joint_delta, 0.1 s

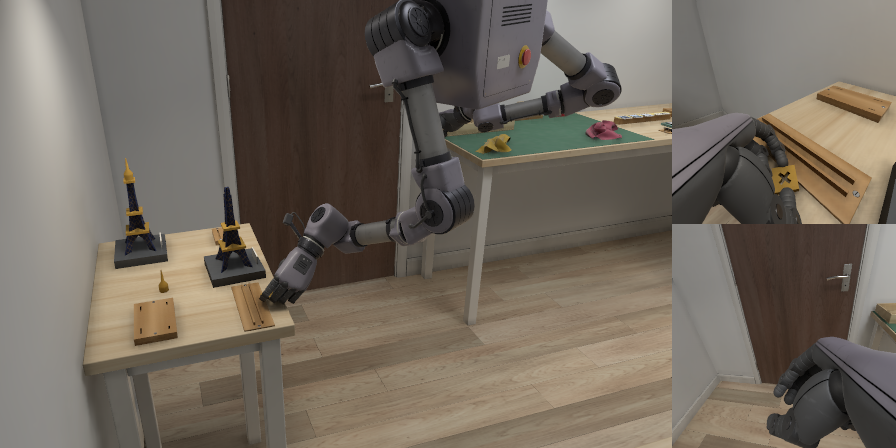R joints -47 48 130 -8 -31 105, 348 -333 192, 37 53 -77, 82 -58 0, 19, tips 15 30 124, 22 63 126, 5 64 126, -11 40 66, -27 38 59. L joints -27 0 93 -53 -71 157, 245 416 1, 49 32 -81, 55 -83 1, 12, tips 16 -27 109, 23 -65 110, 5 -44 75, -11 -40 66, -27 -38 60. Torso joints 639. Base. Camera -649 1131 700, 62 -66 -41, -73 -68 -1

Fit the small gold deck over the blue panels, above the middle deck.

R500501500499500501500t500500500i500500500m500501500r500500500l500501500 L500500500500500500499t500501499i500502499m500500499r500500499l500500500 B500500500
